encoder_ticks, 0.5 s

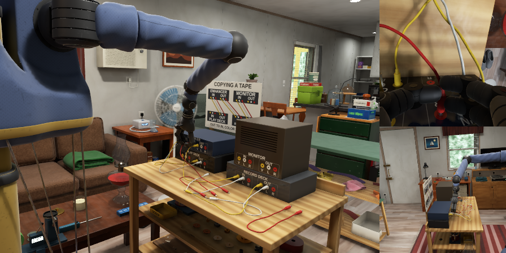R joints 89 24 -113 89 -49 -5 76, 859 -5 917, 19 25 -95, 18 94 29, 0, tips 0 -13 157, 15 5 160, -15 13 159. Torso joints 843. Base. Camera -413 -1041 1319, 77 61 -18, 62 -78 3
3057,2326,768,3066,1492,1989,2913,0,0,-13,157,15,5,160,-15,13,159,843,0,0,2048

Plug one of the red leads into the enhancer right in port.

3063,2319,759,3041,1498,2009,2904,0,0,-2,151,15,-5,154,-15,3,154,842,0,0,2048
